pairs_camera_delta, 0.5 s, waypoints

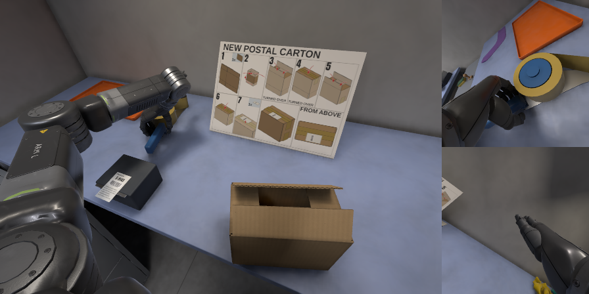R 558 10 210, 27 20 94, 26 -96 13, 30, tips 55 104 74, 26 144 96, 4 153 102, -17 142 101, -40 124 84. L -217 -63 773, 7 71 70, 98 9 -18, 41, tips 15 -19 124, 21 -75 125, 4 -74 125, -13 -75 122, -27 -77 109. Base. Head 37 39. Camera 1306, -7 -71 -70

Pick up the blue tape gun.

R: position x=+0 y=+0 z=+0 grip=+1 thumb thumb_x=+0 thumb_y=+0 thumb_z=+0 index index_x=+0 index_y=+0 index_z=+0 ring ring_x=-1 ring_y=+2 ring_z=-3 little little_x=+0 little_y=+0 little_z=+1 | L: position x=+0 y=+0 z=+0 grip=-15 thumb thumb_x=+0 thumb_y=-6 thumb_z=+0 index index_x=+0 index_y=+10 index_z=+0 middle middle_x=+0 middle_y=+10 middle_z=+0 ring ring_x=+0 ring_y=+10 ring_z=+0 little little_x=+0 little_y=+10 little_z=+0 | base forward=+0 left=+0 turn_left=+0.0 | head pan=-0.1 tilt=+0.0
